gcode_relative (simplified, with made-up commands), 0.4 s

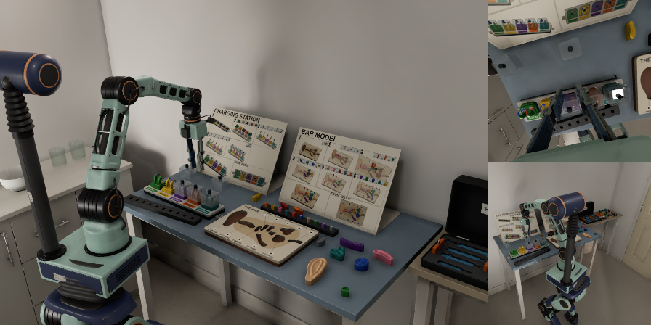R 544 -30 138, 0 0 -100, -25 -97 0, 32. Base. Camera -1003 -1048 935, 81 42 -40, 44 -90 -5

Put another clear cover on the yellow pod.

G91 G1 X72.4 Y-42.3 Z-25.4 A0.1 B0.1 C1.5 S31.8
